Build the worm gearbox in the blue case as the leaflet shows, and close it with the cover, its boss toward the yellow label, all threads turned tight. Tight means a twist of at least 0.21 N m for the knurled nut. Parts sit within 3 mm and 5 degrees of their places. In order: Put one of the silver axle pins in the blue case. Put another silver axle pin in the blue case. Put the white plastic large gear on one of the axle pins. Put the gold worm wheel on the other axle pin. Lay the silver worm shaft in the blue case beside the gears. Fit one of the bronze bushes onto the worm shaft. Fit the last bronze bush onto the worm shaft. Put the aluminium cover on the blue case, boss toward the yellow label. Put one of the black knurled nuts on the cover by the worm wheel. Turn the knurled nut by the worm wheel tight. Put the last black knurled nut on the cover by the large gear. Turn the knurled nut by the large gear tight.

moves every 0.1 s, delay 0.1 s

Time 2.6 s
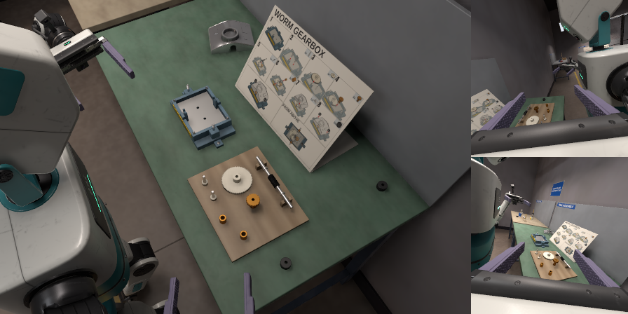C557 R482675297500512599599486502128e425714217 L420655398565509425424506435128e351717428

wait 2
L501500499
L504501498499501502500e504500502
L506502497499501503500e507500503
L508502496499502504500e509499504
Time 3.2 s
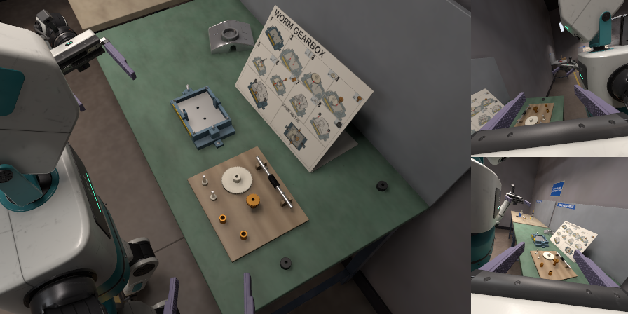C557 R482675297500512599599486502128e425714217 L421656398565510424424504436128e352717429

L511502494498502505500e511499505
L513503493498502506500e513499505
L515504491498503506500e516499506
L516504489498503507500e518497507
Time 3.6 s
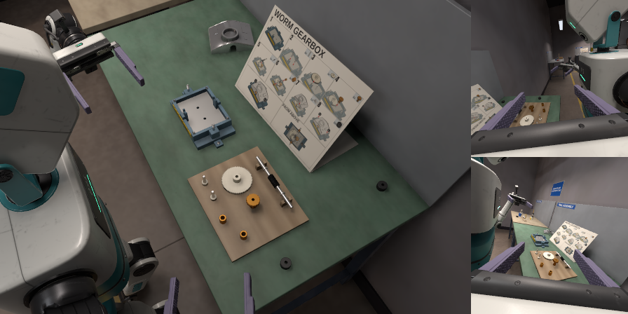C557 R482675297500512599599486502128e425714217 L426657395561513422421496438128e357716431

L518504488498502509500e519496508
L519505485499502510500e521494509
L520507483500503511500e523493509
L520508481501503512500e524491509
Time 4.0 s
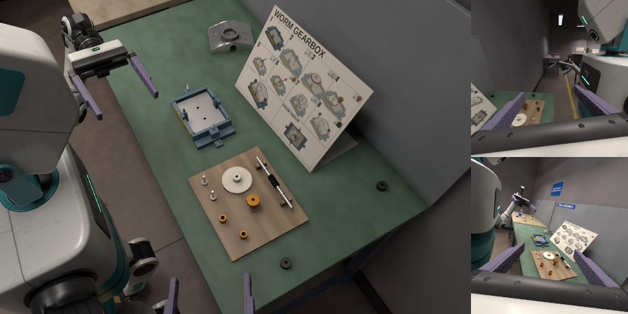C557 R482675297500512599599486502128e425714217 L435659389555520419420484442128e366714435

L520509480502502512500e524490509
L520511478503501512500e524488509
L520513477504500513500e525486509
L520514477505499514500e525484509
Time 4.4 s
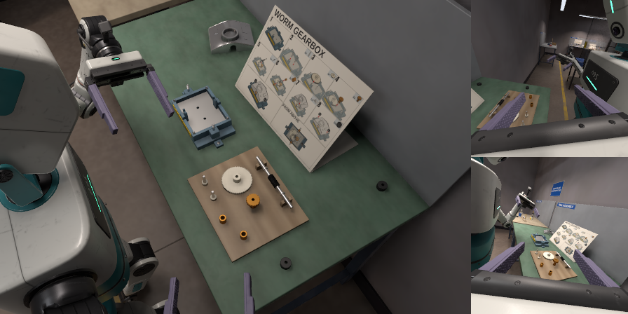C557 R482675297500512599599486502128e425714217 L444664379547533418422470444128e377709439

L519516478506498514500e524482509
L517518479507497513500e523480508
L516520480509496512500e522478508
L515522482510495512500e521476508
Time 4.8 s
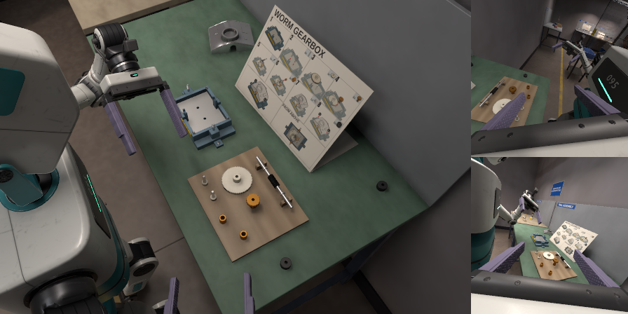C557 R482675297500512599599486502128e425714217 L452671369540550423432461438128e388701443

L514524486510494511500e519476506
L514526490511493510500e517475506
L513526493512492510500e517473506
L512526497512491508500e514473505
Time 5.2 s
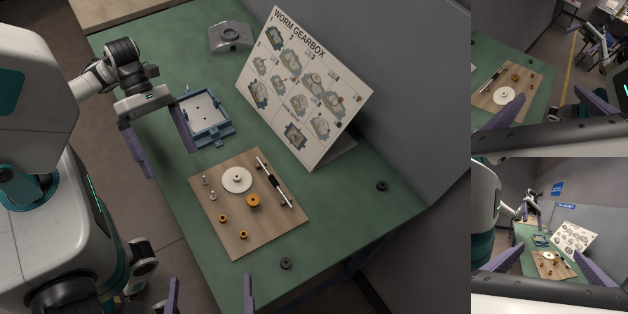C557 R482675297500512599599486502128e425714217 L458682363536569437445462426128e397690446

L511526501512490507500e511474504
L510525505512489506500e510474503
L509523508512489504500e509475502
L509521511511490503500e507476502
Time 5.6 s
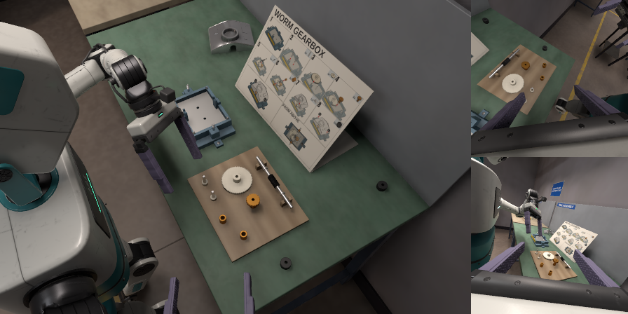C557 R482675297500512599599486502128e425714217 L463694364537583457461472412128e403678447

L508519513510490503500e506476501
L508517515510490502500e504477502
L507515516509491501500e503480501
L506513516508492500500e501483501
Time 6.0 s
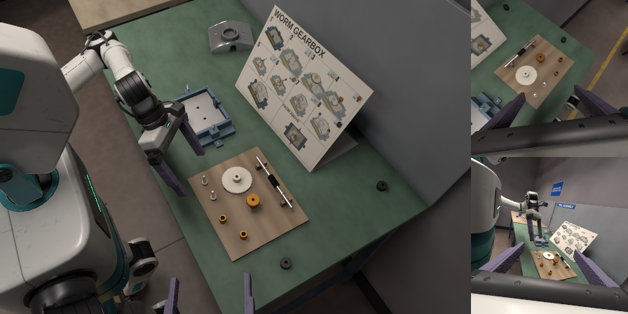C557 R482675297500512599599486502128e425714217 L467702370538589477476485404128e406668448

L505511516508493500500e502483499
L504508514507494500500e502486500
L503507512505494500500e501490500
L503506510504495500500e501490499
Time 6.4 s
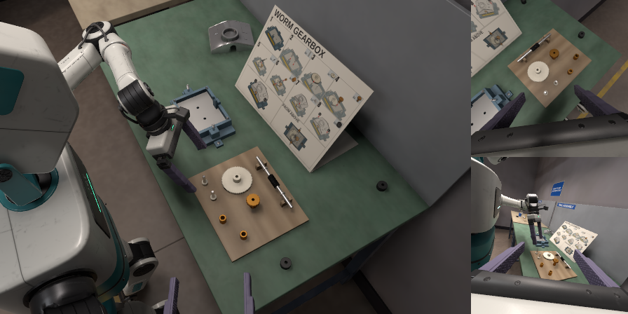C557 R482675297500512599599486502128e425714217 L469707377540591491486496401128e407661448

L502503507503497500500e500491500
L501502504502498500500
hold
L500500501
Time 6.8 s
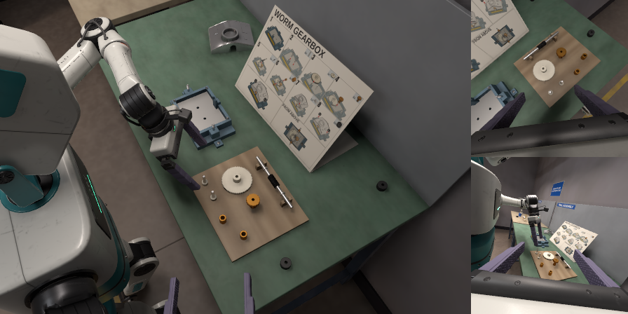C557 R482675297500512599599486502128e425715217 L469708379540591496491500400128e407657448

hold
L500500500
L500500500500500500460
L500503500500500500460
L500507500500500500460
L501510500
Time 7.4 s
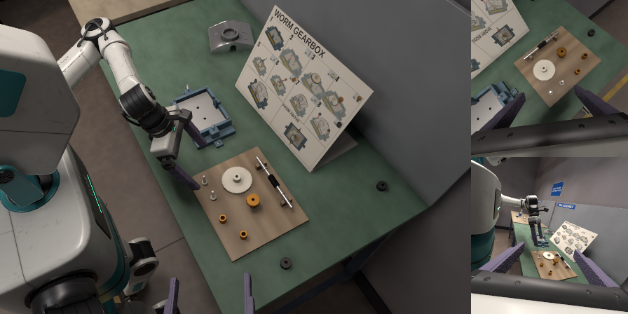C557 R482675297500512599599486502128e425715217 L469709380540591496491500400128e407658448

L501510500500501500460
L501510500500501499460
L500511500500500500460
L500511500500500500460
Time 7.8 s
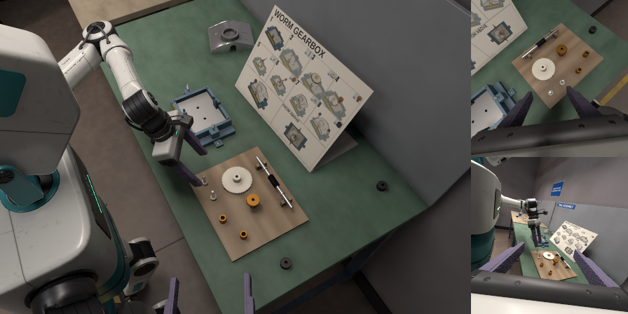C557 R482675297500512599599486502128e425715217 L470714380541591496490500400085e406660448

L501510499500500500460
L501510500500500500480
L501512500
L501514500
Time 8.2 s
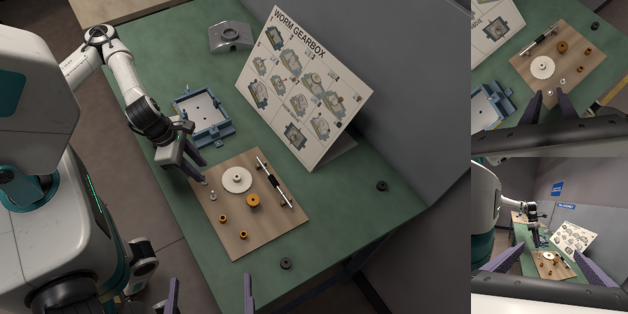C557 R482675297500512599599486502128e425715217 L470719379540591496490500400032e407663448

L501517500
L501517500
L501513500
L500508500
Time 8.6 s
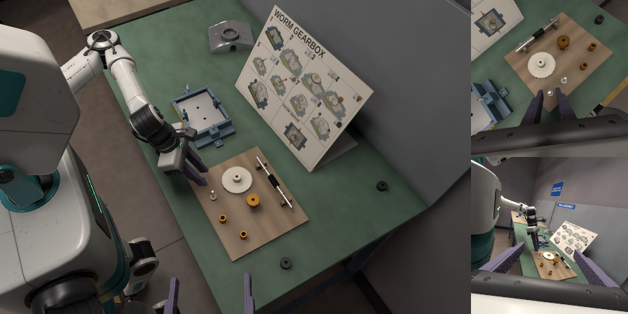C557 R482675297500512599599486502128e425715217 L471726379540591496490500400032e406667448

hold
hold
L500500500500500500468
hold
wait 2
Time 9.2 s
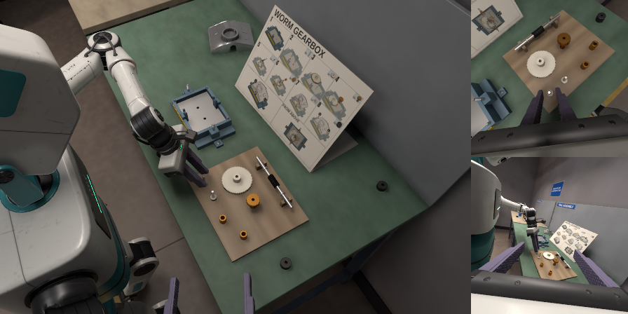C557 R482675297500512599599486502128e425715217 L471727379541591496490500400032e406668448

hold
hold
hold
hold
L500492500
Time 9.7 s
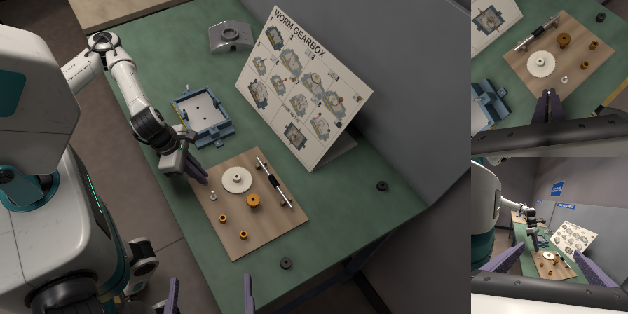C557 R482675297500512599599486502128e425715217 L471727379541591496490500400007e406668448

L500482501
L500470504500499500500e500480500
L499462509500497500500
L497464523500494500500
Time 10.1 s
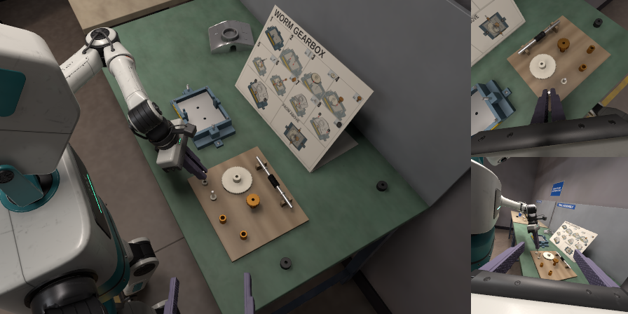C557 R482675297500512599599486502128e425714217 L471719380541591496491500400008e406664448

L496472537500490500500
L495483546500487500500
L494493551500486500500
L494499552501486501500
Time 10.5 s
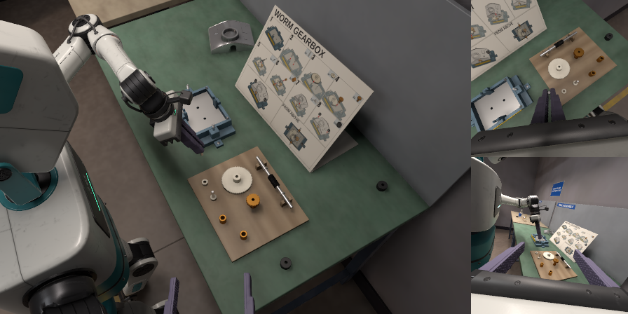C557 R482675297500512599599486502128e424714217 L469707395541591502505500400007e396658452

L494501553501486501500
L494500553501486500500
L493500552500486500500
L493500552500485500500
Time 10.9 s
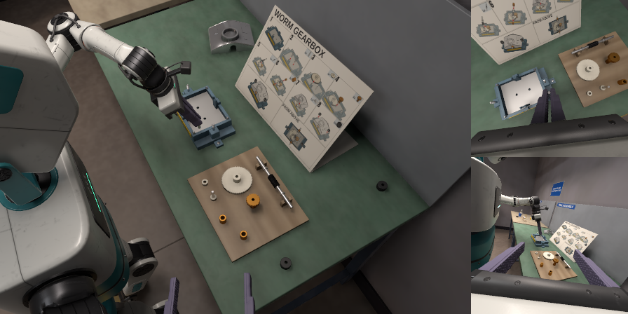C557 R482675297500512599599486502128e424714217 L466706418539591510526500403007e381659456

L494502551501486500500
L494511547501487500500
L495520540501489500500
L497526525500493500500
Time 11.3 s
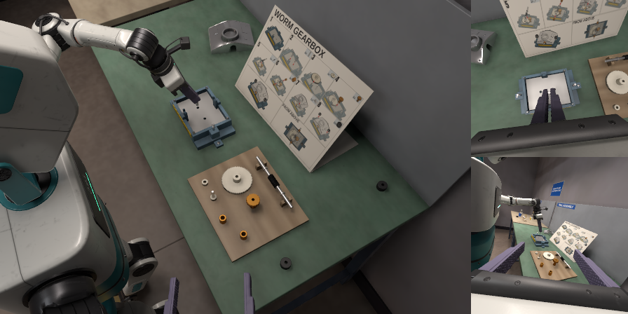C557 R482675297500512599599486502128e424714217 L463709440536591518546500411007e371660456

L498525511
L499518503
L500510500e500500500
L500504499e501497500
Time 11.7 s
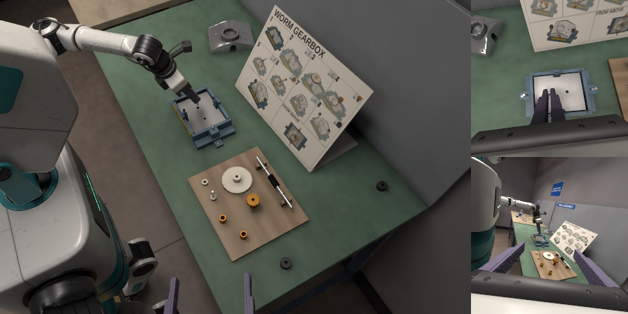C557 R482675297500512599599486502128e424714217 L462719447535592520551500414007e367663456

hold
hold
hold
L500504500
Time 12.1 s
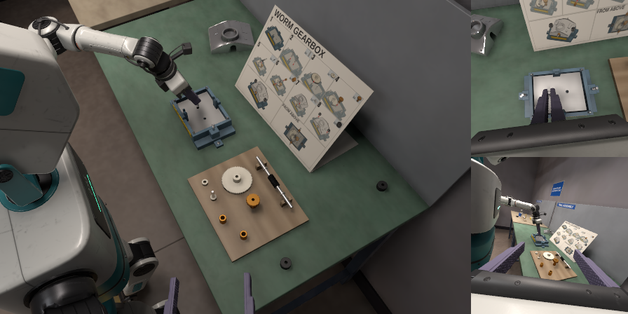C557 R482675297500512599599486502128e425714217 L462720447535591520551500414007e367663456

L500507500
L500506500
L500505500
L500506500
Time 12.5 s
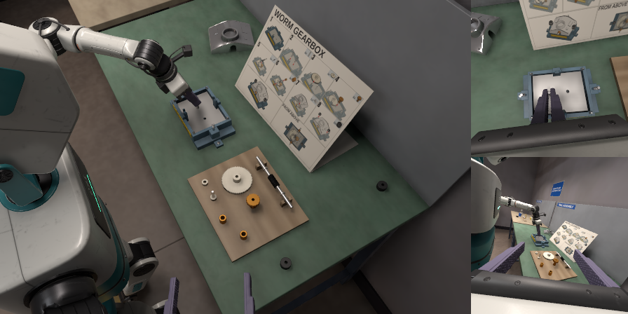C557 R482675297500512599599486502128e425714217 L462722447535592520551500414007e367663456

L500507500
L500507500
L500506500
L500505500500500500500
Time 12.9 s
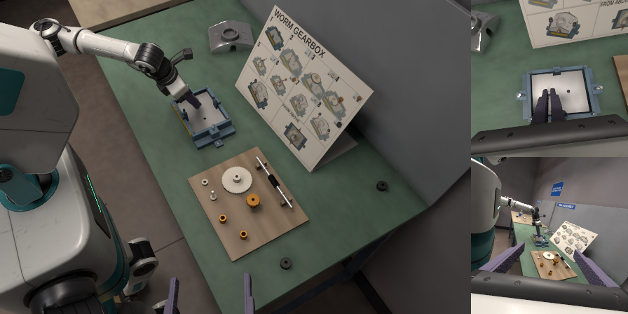C557 R482675297500512599599486502128e425714217 L462724447535591521551500414007e367664456

hold
hold
L500507500
L500508500
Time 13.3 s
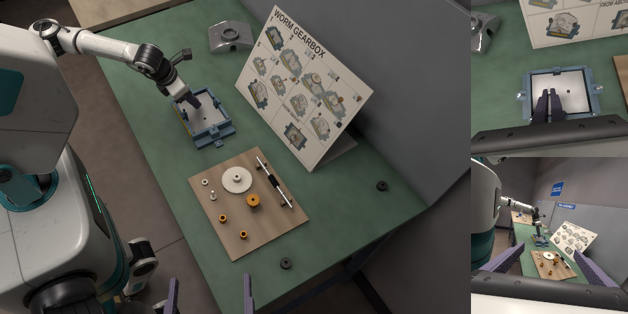C557 R482675297500512599599486502128e425714217 L462724447536591521551500414007e367664456

hold
hold
L500505500499500501512
L500503500499500501516
L500502500
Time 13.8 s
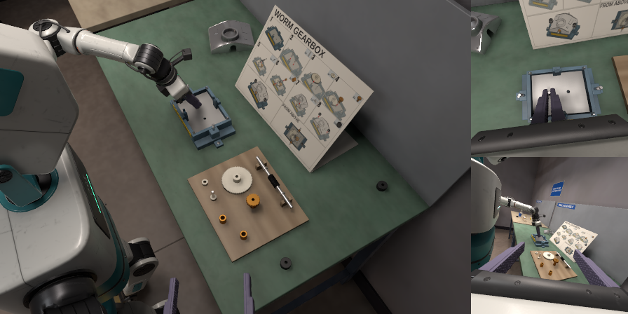C557 R482675297500512599599486502128e425714217 L463724447536591521551500414007e367664456

hold
hold
L500498500
L500490500
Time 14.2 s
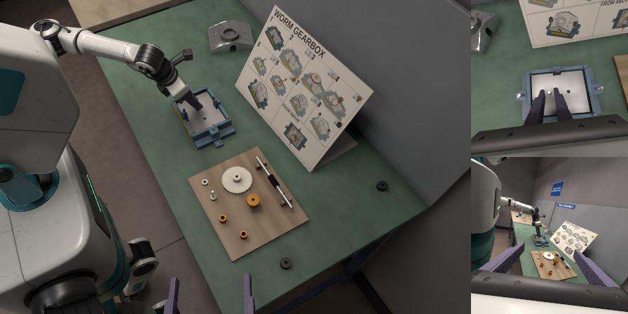C557 R482675297500512599599486502128e425714217 L463725447535591521551500414023e367664456

L500481499500500500509
L501470492500502500500
L504463482500505500500
L507472467500509500500
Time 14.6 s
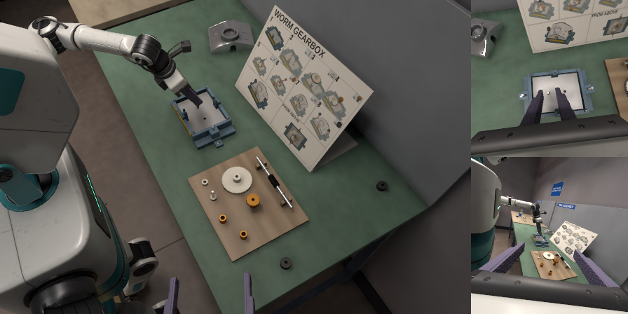C557 R482675297500512599599486502128e425714217 L463714445536591520549499413032e368662456

L509486453500513500500
L510495446501514500500e527495498
L510499444500514500500e529495498
L511500444500515500500
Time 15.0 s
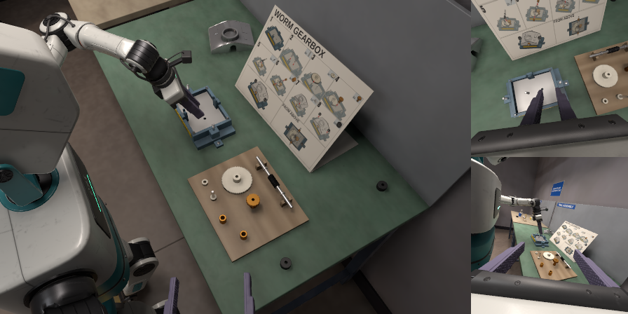C557 R482675297500512599599486502128e425714217 L467708424539591514532500405032e377660456

L511501445500515500500
L510501445499515500500
L510500445499515500500
L510500444499515499500e538498486
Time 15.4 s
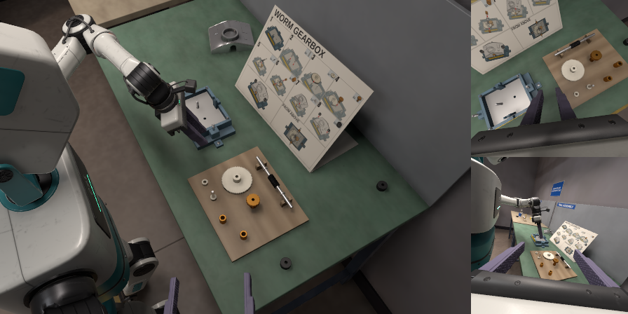C557 R482675297500512599599486502128e425714217 L471708399541591504510500400032e393659453

L510500445499515499500e537496484
L509502447500515500500
L509506452500513500500
L506515465499509500500
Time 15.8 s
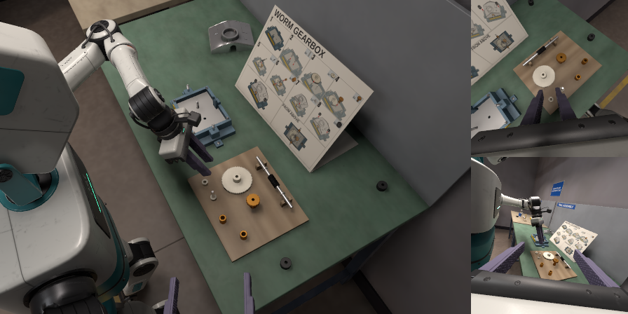C557 R482675297500512599599486502128e425714217 L476709375541591495487501401032e410658446

L503523479499506499500
L502523491
L501519497500501500500
L500510499
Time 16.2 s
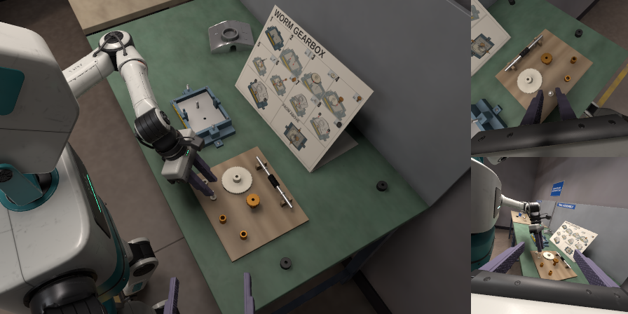C557 R482675297500512599599486502128e425714217 L477718367541591492480500402032e418663441

hold
hold
L500500501
hold
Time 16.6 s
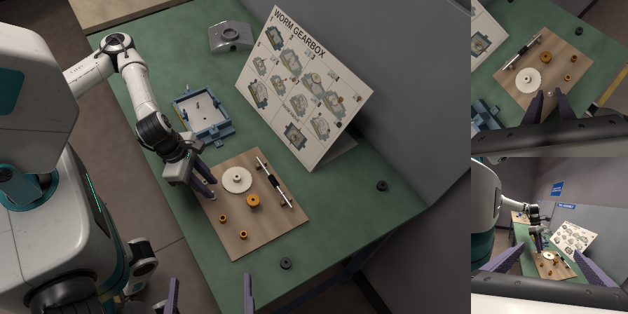C557 R482675297500512599599486502128e425714217 L477720367541591492480500402032e418664441

hold
L500508500
L500515500
L500516500
L500514500
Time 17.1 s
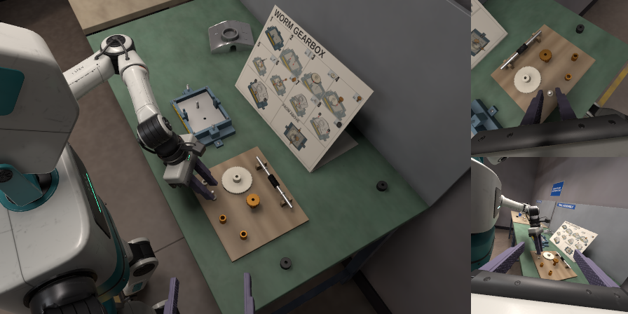C557 R482675297500512599599486502128e425714217 L477723367541591492480500402032e417666441

L500508500
hold
hold
L500500500500500500468
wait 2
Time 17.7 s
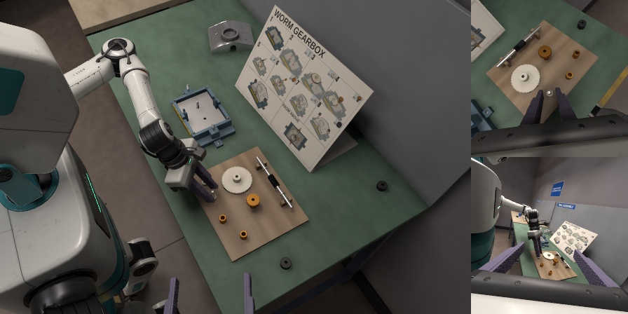C557 R482675297500512599599486502128e425714217 L477727367541591492480500402032e417668441

hold
hold
hold
hold
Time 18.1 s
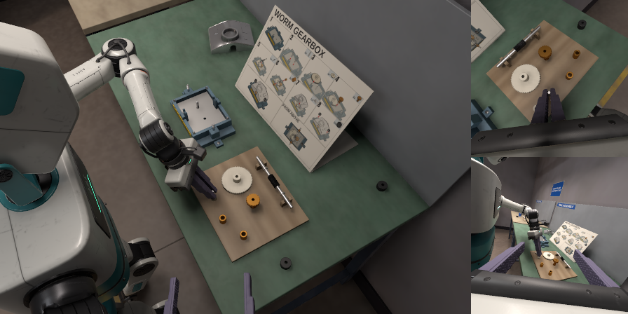C557 R482675297500512599599486502128e425714217 L477727367541591492480500402007e417668441

hold
L500492500
L500482500
L500470504500499500500e498480504
L499462509500498500500
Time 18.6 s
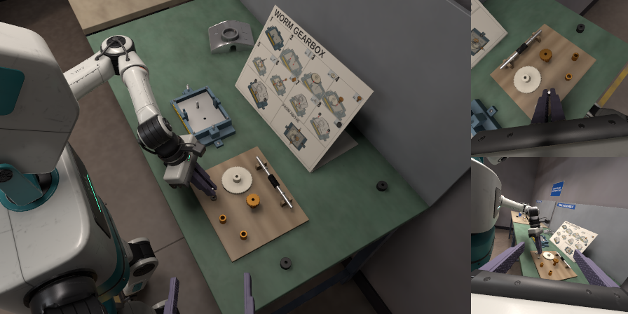C557 R482675297500512599599486502128e425714217 L477722367541591492480500402007e417666441

L497463523500494500500
L495471537500490500500
L495483546500488500500
L494494551500486501500
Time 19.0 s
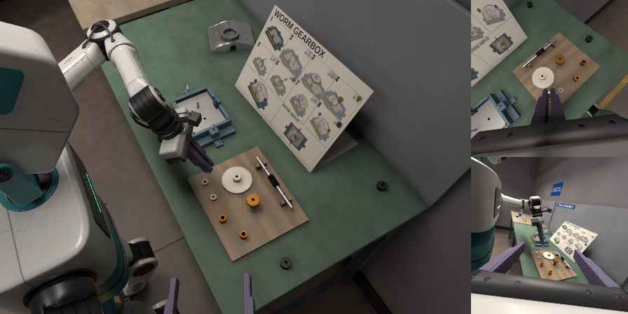C557 R482675297500512599599486502128e424714217 L476707380542590496491500400007e411658445

L494499553500486500500
L494500553501486500500
L493500552501486500500
L493501552500486500500
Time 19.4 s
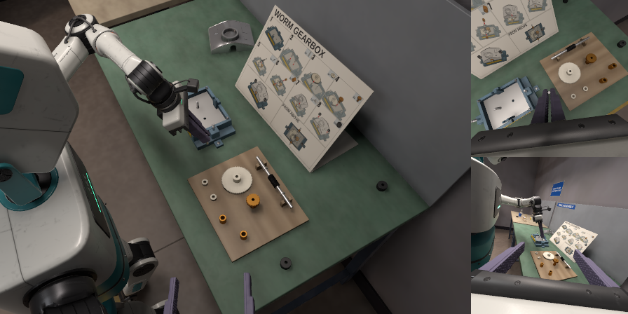C557 R482675297500512599599486502128e424714217 L473706403542591505512500401007e395658453

L493501553500485500500e469498506
L494502552501486501500
L494509547501487501500
L494519541501489500500
